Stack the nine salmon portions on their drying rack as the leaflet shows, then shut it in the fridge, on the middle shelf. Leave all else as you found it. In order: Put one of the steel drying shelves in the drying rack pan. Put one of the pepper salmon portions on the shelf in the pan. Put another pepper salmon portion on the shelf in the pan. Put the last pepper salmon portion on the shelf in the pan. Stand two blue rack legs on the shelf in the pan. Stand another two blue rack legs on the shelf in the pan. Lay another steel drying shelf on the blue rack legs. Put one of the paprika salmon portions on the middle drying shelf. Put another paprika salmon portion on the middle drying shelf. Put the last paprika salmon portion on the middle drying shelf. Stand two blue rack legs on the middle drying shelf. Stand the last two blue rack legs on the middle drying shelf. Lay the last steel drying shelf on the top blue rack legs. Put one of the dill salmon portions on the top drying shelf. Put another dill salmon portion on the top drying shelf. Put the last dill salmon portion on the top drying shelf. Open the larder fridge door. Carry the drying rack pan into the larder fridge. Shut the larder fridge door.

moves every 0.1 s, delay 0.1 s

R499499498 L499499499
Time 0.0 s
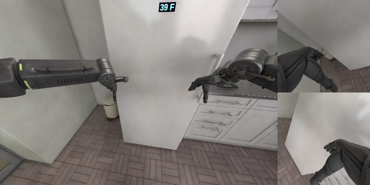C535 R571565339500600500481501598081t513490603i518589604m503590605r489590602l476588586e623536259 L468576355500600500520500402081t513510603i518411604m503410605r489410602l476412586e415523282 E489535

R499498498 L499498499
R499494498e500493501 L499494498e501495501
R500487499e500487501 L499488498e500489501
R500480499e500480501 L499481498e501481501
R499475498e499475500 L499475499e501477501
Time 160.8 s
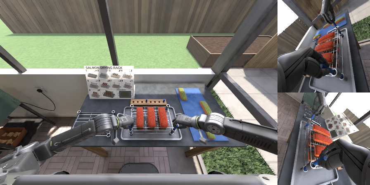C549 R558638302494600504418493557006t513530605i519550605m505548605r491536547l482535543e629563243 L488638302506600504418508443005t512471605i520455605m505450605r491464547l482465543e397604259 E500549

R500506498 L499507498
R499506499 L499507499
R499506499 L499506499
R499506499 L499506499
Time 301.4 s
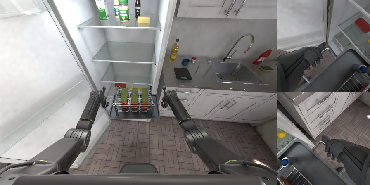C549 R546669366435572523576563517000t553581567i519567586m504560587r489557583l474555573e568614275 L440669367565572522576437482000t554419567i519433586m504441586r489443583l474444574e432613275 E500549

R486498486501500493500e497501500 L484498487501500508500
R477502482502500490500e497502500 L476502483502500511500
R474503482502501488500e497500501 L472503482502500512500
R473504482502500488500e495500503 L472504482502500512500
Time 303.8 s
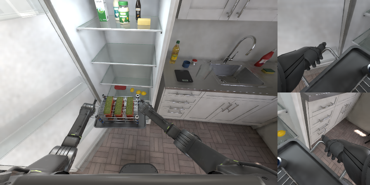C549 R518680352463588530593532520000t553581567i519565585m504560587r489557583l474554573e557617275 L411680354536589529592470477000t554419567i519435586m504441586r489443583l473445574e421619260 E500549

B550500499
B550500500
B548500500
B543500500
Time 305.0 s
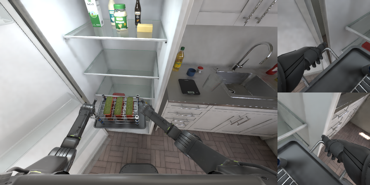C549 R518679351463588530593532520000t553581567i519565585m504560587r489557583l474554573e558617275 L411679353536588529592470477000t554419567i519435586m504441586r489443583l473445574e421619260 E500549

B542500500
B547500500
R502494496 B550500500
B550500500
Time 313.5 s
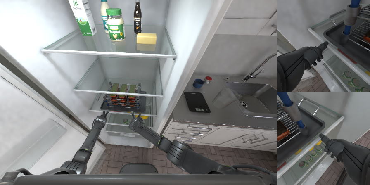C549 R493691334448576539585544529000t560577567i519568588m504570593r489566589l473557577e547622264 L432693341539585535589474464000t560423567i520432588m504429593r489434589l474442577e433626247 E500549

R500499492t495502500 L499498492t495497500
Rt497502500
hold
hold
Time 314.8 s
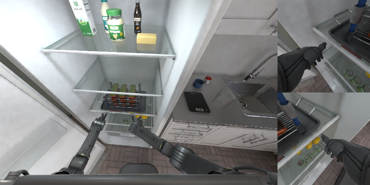C549 R493690331448576539585544529000t554581567i519568588m504570593r489566589l473557577e549624261 L432693338539585534589474463000t554420567i520432588m504429593r489434589l474442577e431626241 E500549

B485502498
B476504498
B468505497
B461506496
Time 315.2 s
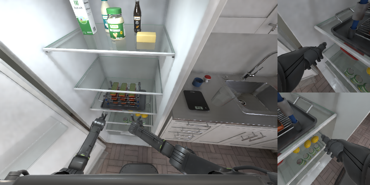C549 R493690330448576539585544529000t554581567i519568588m504570593r489566589l473557577e549624259 L432693337539586534589474463000t554420567i520432588m504429593r489434589l474442577e431626239 E500549

B455507495
B449508495
B443509494
B439509494
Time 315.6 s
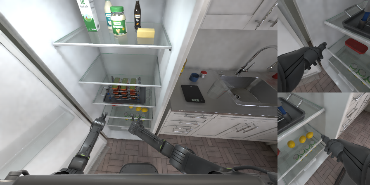C549 R493690331448576539585544529000t554581567i519568588m504570593r489566589l473557577e549624260 L432693337539585534589474463000t554420567i520432588m504429593r489434589l474442577e431626241 E500549

B435510493
B432510493
B431510493
B430511493
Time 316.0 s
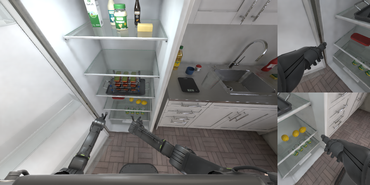C549 R493690331448576539585544529000t554581567i519568588m504570593r489566589l473557577e549624260 L432692338539585535589474463000t554420567i520432588m504429593r489434589l474442577e431626241 E500549

B430511493
B432511493
B434510493
B437510493
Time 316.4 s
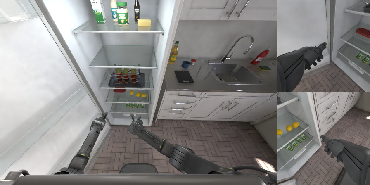C549 R493690332448576539585544529000t554581567i519568588m504570593r489566589l473557577e549624261 L432692338539585535589474463000t554420567i520432588m504429593r489434589l474442577e431627242 E500549

B441509494
B446508495
B451507495
B458507495
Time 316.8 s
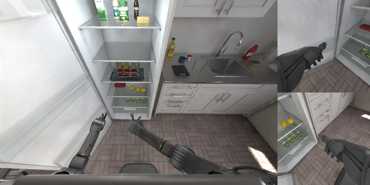C549 R493690332448576539585544529000t554581567i519568588m504570593r489566589l473557577e549624262 L432692339539585535589474463000t554420567i520432588m504429593r489434589l474442577e431627243 E500549

L501500500 B465506496
B472504497
B480502498
B489501499
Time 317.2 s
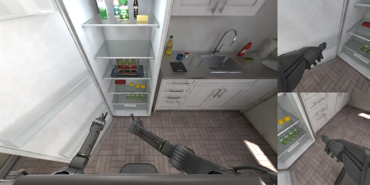C549 R493690332448576539585544529000t554581567i519568588m504570593r489566589l473557577e550624262 L432692339539585535589474463000t554420567i520432588m504429593r489434589l474442577e431627243 E500549

hold
hold
hold
hold
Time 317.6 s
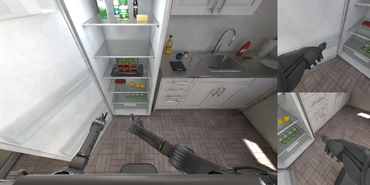C549 R493690332448576539585544529000t554581567i519568588m504570593r489566589l473557577e549624261 L432693338539585535589474463000t554420567i520432588m504429593r489434589l474442577e431627242 E500549

hold
hold
hold
hold
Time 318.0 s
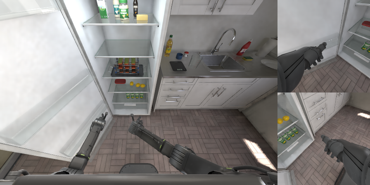C549 R493690331448576539585544529000t554581567i519568588m504570593r489566589l473557577e549624261 L432693338539585535589474463000t554420567i520432588m504429593r489434589l474442577e431627242 E500549

R506498498501500501500 L494478502502502499500
R511496496502500501500 L487456504504505499500
R515494494503500501500 L481439506505506499500
R516493493503500501500 L481436505505507498500e465488493
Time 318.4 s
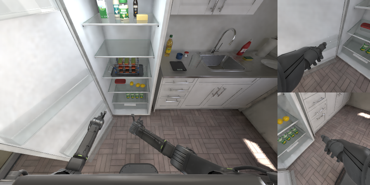C549 R494690331447575540585544529000t554581567i519568588m504570593r489566589l473557577e551624259 L430686338540584535588474461000t554420567i520432588m504429593r489434589l474442577e428626239 E500549

R516493493503500502500 L480435505505507498500e463486495
R517493494503500502500 L480436503506508498500e463484494
R519493494503500502500 L479436500506508499500e464482493
R519492494503500502500 L478436498507508499500e464480492
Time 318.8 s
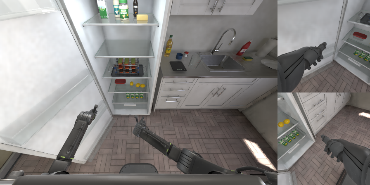C549 R500687329446573542584545531000t554581567i519568588m504570593r489566589l473557577e558626256 L423664341545582537584476452000t554420567i520432588m504429593r489434589l474442577e416621237 E500549

R520492493504500502500e520502485 L477436494507507499500e464478490
R522492492504500502500e518503480 L477437490507507499500
R524491492505500502500e520501479 L476438486508508500500
R525490492505500502500 L475440482508508501500
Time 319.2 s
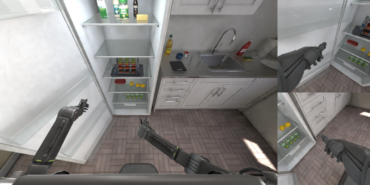C549 R507684327444570545583545533000t554581567i519568588m504570593r489566589l473557577e566626251 L414642339549578540580479444000t554420567i520432588m504429593r489434589l474442577e403614234 E500549

R526490491505500502500 L474442478509508501500
R527490490505500502500 L473445473509507502500
R529489490505500503500e525496479 L472449468509507503500
R530488490506500503500e523495475 L471453463510506504500
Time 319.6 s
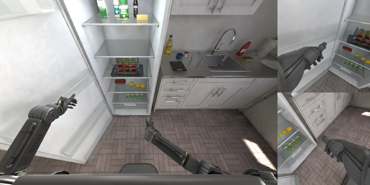C549 R515681324443566549582545535000t554581567i519568588m504570593r489566589l473557577e574625245 L405621333551574543574486435000t554420567i520432588m504429593r489434589l474442577e393605225 E500549

R532488490506500503500e524494474 L471458457510506504500
R532488489506500503500e522493472 L470462453510505505500
R533488489506500503500e521492471 L468468449509505507500
R533487489506500503500e521490472 L467473447509504508500
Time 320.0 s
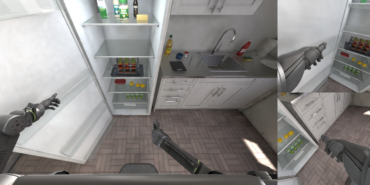C549 R526677321440560553580545539000t554581567i519568588m504570593r489566589l473557577e583623236 L394606319551571548570498428000t554420567i520432588m504429593r489434589l474442577e393598209 E500549

R533487489506500503500e518489471 L466478445509503509500
R533488489506500503500e516488471 L466482444508502509500e531501462
R533488490506500503500e512489469 L465486443508502510500
R532488490507500502500e511488470 L464489443508502512500
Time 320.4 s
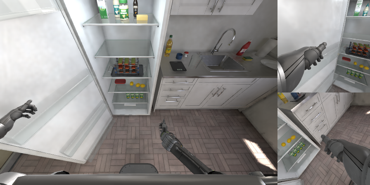C549 R537672318438554557579546542000t554581567i519568588m504570593r489566589l473557577e590620226 L382597301546571553566513426000t554420567i520432588m504429593r489434589l474442577e401597194 E500549

R530489490506501502500e509489472 L461491444507501513500
R526490491505501502500e506490475 L459492446506500514500
R518493495e502494483 L457493448506500515500
R509497498502500501500e500497491 L455493451505499516500
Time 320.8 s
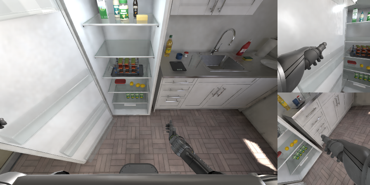C549 R547667315437549560577545545000t554581567i519568588m504570593r489566589l473557577e593615216 L369593282536572559561529427000t554420567i520432588m504429593r489434589l474442577e411598186 E500549

L452492454505499517500
L450491459504498518500
L447488464504498519500
R501500500 L445486469503498520500
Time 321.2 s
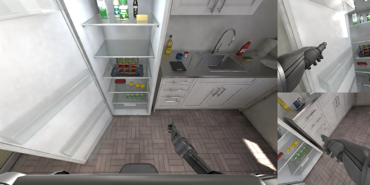C549 R550667314436547561577545546000t554581567i519568588m504570593r489566589l473557577e593615214 L352590266521574564554546429000t554420567i520432588m504429593r489434589l474442577e412599187 E500549

L442483476502498521500
L441480482501497522500
L441476490500497522500
L442474496499497521500
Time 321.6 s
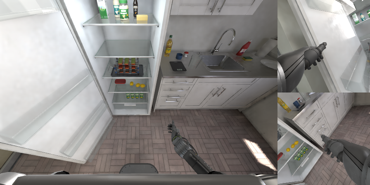C549 R550667314436547561577544546000t554581567i519568588m504570593r489566589l473557577e594615214 L331584257501574567542561432000t554420567i520432588m504429593r489434589l474442577e403596192 E500549

L443471503499497520500
L444470508499496519500
L445474517499496516500
L448481526498497512500
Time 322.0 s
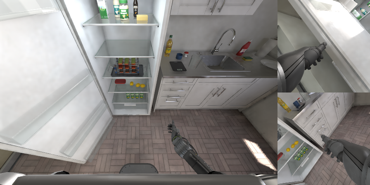C549 R550667314436547561577544546000t554581567i519568588m504570593r489566589l473557577e594614214 L310575257482572567527569433000t554420567i520432588m504429593r489434589l474442577e389587201 E500549

L456489539499498507500e471464538
L465495549499498504500
L475499557
L482500558
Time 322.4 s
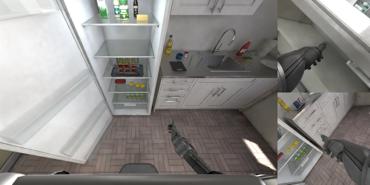C549 R550667314436547561577544546000t554581567i519568588m504570593r489566589l473557577e594615214 L294570269474570566521571433000t554420567i520432588m504429593r489434589l474442577e378575215 E500549

L490500542
hold
hold
hold
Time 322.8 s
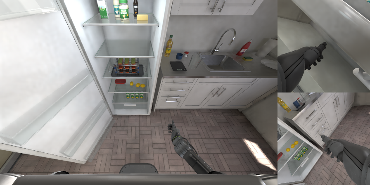C549 R550667314436547561577545546000t554581567i519568588m504570593r489566589l473557577e594614213 L289570285473570566521571433000t554420567i520432588m504429593r489434589l474442577e374569225 E500549

hold
hold
hold
R501501501 L502499501
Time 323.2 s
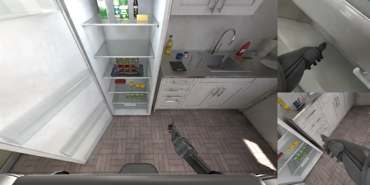C549 R550667314436547561577544546000t554581567i519568588m504570593r489566589l473557577e594614214 L289570285472570565521571433000t554420567i520432588m504429593r489434589l474442577e374569226 E500549

R501501502 L502500502
R501501502
L502500501
L502499500
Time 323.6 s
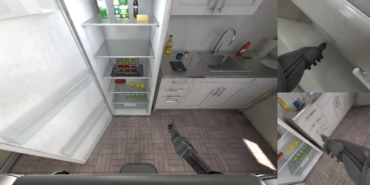C549 R550667314436547561577544546000t554581567i519568588m504570593r489566589l473557577e594615214 L289570285472570565521571433000t554420567i520432588m504429593r489434589l474442577e374569226 E500549

hold
hold
L513498506500501500500
L526497511500502501500
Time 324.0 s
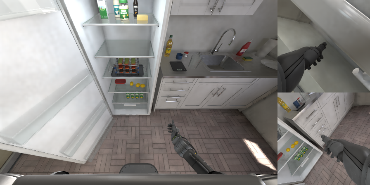C549 R550667315436547561577544546000t554581567i519568588m504570593r489566589l473557577e594615214 L289570286472570565521571433000t554420567i520432588m504429593r489434589l474442577e375570226 E500549

L541497508500506503500e515529472
L552498501501510506500
L560499496502514509500
L567498495503517511500
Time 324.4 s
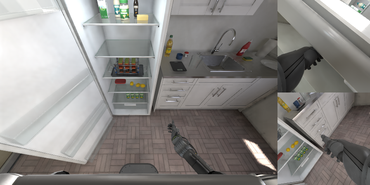C549 R550667315437547561577544546000t554581567i519568588m504570593r489566589l473557577e595615214 L303570288474569567513572431000t553420567i520432588m504429593r489434589l474442577e379578218 E500549

L571498497503519512500e524532479
L571499499504520512500e523529483
L570500502504520512500e523527487
L569500505505520512500t501500499e522526493
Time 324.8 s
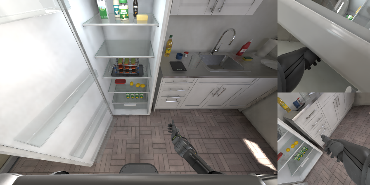C549 R550667315436547561577545546000t554581567i519568588m504570593r489566589l473557577e593615214 L326569287479563575488574434000t553419567i520432588m504429593r489434589l474442577e387590209 E500549

L569499509506520511500e521525498
L569499512507521511500e519523501
L569499516508521511500t503501500e517522505
L568499519508520510500e515521508
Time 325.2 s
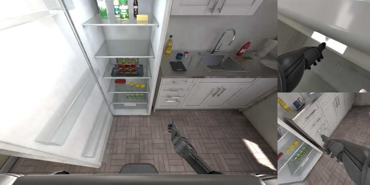C549 R550667315436547561577544546000t554581567i519568588m504570593r489566589l473557577e594615215 L350569291489555582463575445000t553419567i520432588m504429593r489434589l474442577e395599207 E500549

L566499523509518509500e515520511
L565499525509516509500e514519512
L564498528510514509500t499500500e514518514
L564498529510513508500t500501500e513517515
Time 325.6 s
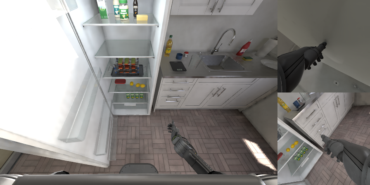C549 R550667315436547561577544546000t554581567i519568588m504570593r489566589l473557577e593615214 L373568299500546589445574462000t555420567i520432588m504429593r489434589l474442577e400606210 E500549

L563497531511511508500t499500500e512516518
L563497532511511507500e511516520
L562498534511510507500e510515523
L561498535512510506500t501500500e509513526
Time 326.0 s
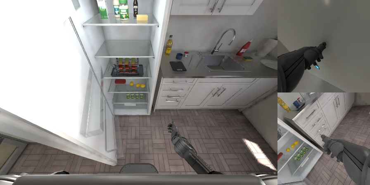C549 R550667315436547561577544546000t554581567i519568588m504570593r489566589l473557577e593615214 L395567310508535593434572479000t553419567i520432588m504429593r489434589l474442577e405612216 E500549

L560498536512510506500
L558497537512510505500
L557497538512509505500
L556497540512508504500
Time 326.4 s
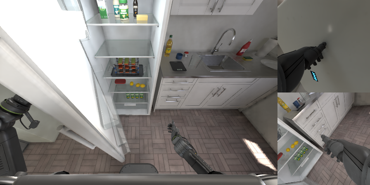C549 R550667315436547561577544546000t554581567i519568588m504570593r489566589l473557577e593615214 L416566323518522596428569497000t554419567i520432588m504429593r489434589l474442577e407616226 E500549

L554497543509505504500
L553498546505502503500
L551499549500497503500t500501501
L548499551496493502500
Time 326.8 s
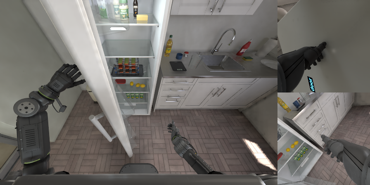C549 R550667315437547561577544546000t554581567i519568588m504570593r489566589l473557577e593615214 L435565339522514597425566508000t554419566i520432588m504429593r489434589l474442577e410619240 E500549

L544499553494490502500e506492549
L541499555493490502500e521495555
L537498558493489502500e536497558
L533498561492489501500e546494559
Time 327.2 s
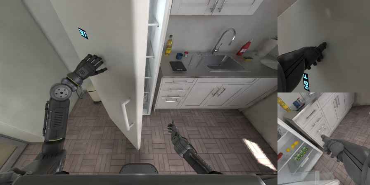C549 R550667315437547561577544546000t554581567i519568588m504570593r489566589l473557577e593615214 L450566358511521597423564495000t554420567i520432588m504430593r489434589l474442577e413616257 E500549

L529498563492488501500e550490556
L524499564491487501500e549484552
L518499563491485500500e538478547
L512499560492484500500e527473543
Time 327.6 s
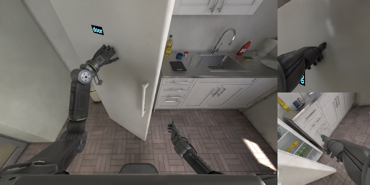C549 R550667314436547561577545546000t554581567i519568588m504570593r489566589l473557577e593615214 L459566380497530595424562478000t554420567i520432588m504430593r489434589l474442577e428613277 E500549

L506498555493484500500e519471538
L502498550494484500500e516470534
L499498544494485499500t500499500e513470530
L497498539495486499500e511470526
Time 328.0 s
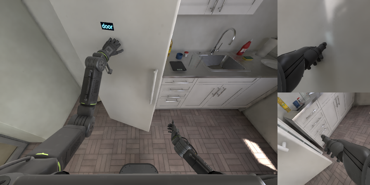C549 R550667314436547561577545546000t554581567i519568588m504570593r489566589l473557577e593615213 L461566400480539590430559459000t554420567i520432588m504429593r489434589l474442577e436603290 E500549

L495499535495488499500e510471523
L494499532495489499500e510471521
L493500528496490498500t500501500e509473518
L493499524496491498500e508474516
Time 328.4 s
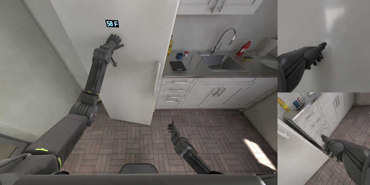C549 R550667314436547561577545546000t554581567i519568588m504570593r489566589l473557577e593615213 L459565412468544584438557446000t554419567i520432588m504429593r489434589l474442577e440593299 E500549

L493499520497492498500t500500499e509476513
L493499518497493499500
L493499516498493499500
L494501510498494499500
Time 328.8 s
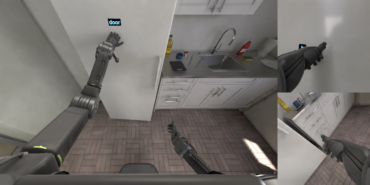C549 R550667314436547561577545546000t554581567i519568588m504570593r489566589l473557577e593615213 L457565420461548579444556439000t554420567i520432588m504429593r489434589l474442577e443585304 E500549

L495507488e497511495
L497514463t500500501e477534482
L497519446e463544472
L498522439e464543467
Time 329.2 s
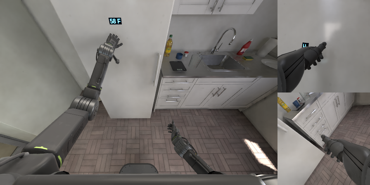C549 R549667314436547561577545546000t554581567i519568588m504570593r489566589l473557577e592615213 L456568414458549576447555436000t555420567i520432588m504429593r489434589l474442577e442587302 E500549

L499523438e472541464
L500523438
L500523439
L499521442
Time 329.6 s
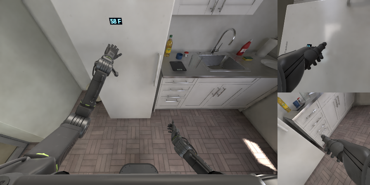C549 R550667314436547561577545546000t554581567i519568588m504570593r489566589l473557577e593615214 L456576394459549577447556436000t554420567i520432588m504429593r489434589l474442577e432602290 E500549

L498514459
L498507479
L498502494499499500500
L499501499
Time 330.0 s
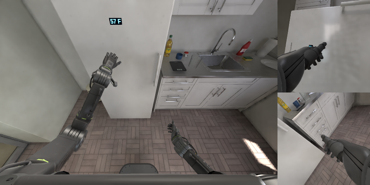C549 R550667314436547561577545546000t554581567i519568588m504570593r489566589l473557577e593615214 L456580381458549577447556436000t554420567i520432588m504429593r489434589l474442577e428611280 E500549

hold
hold
hold
L499499497
